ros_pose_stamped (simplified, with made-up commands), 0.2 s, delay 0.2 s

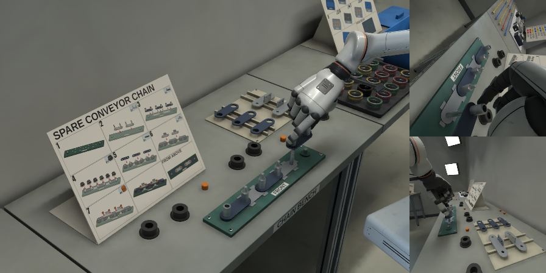R 432 228 112, 35 12 -93, -31 95 0, 63, tips 21 8 177, 21 122 178, 9 64 89, -14 61 79, -31 60 72. Base. Camera -556 1233 968, 70 -47 -54, -54 -84 3
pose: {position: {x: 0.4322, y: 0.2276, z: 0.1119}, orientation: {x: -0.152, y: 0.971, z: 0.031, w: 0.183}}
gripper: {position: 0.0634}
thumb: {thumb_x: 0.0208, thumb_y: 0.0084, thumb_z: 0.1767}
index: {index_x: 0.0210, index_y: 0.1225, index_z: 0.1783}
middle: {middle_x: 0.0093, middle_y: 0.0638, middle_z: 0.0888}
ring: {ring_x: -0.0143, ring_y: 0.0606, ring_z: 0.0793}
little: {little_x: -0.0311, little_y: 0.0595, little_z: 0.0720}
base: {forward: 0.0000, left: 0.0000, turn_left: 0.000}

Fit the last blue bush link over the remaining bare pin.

pose: {position: {x: 0.4297, y: 0.2260, z: 0.1083}, orientation: {x: -0.153, y: 0.972, z: 0.029, w: 0.176}}
gripper: {position: 0.0484}
thumb: {thumb_x: 0.0208, thumb_y: 0.0303, thumb_z: 0.1758}
index: {index_x: 0.0225, index_y: 0.1006, index_z: 0.1771}
middle: {middle_x: 0.0093, middle_y: 0.0638, middle_z: 0.0887}
ring: {ring_x: -0.0148, ring_y: 0.0604, ring_z: 0.0798}
little: {little_x: -0.0305, little_y: 0.0595, little_z: 0.0720}
